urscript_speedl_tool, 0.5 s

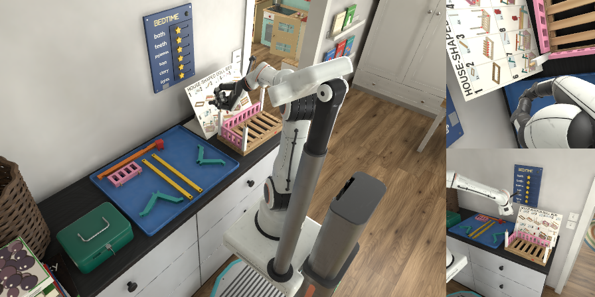R -58 745 1212, -99 10 14, 13 95 27, 0, tips 48 111 134, 41 156 172, 8 57 92, -14 53 87, -31 53 79. Base. Camera 1086, 1 67 75, 100 -2 0

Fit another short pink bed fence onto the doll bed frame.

speedl(in_tool([-0.112, 0.052, 0.137, -0.26, -0.50, -0.26]), a=5)
rq_move(255)
set_thumb([-0.002, 0.001, 0.000])
set_index([0.000, 0.000, 0.000])
set_middle([0.000, 0.000, 0.000])
set_ring([0.000, 0.000, 0.000])
set_little([0.000, 0.000, 0.000])
set_base([0.000, 0.000, 0.000])
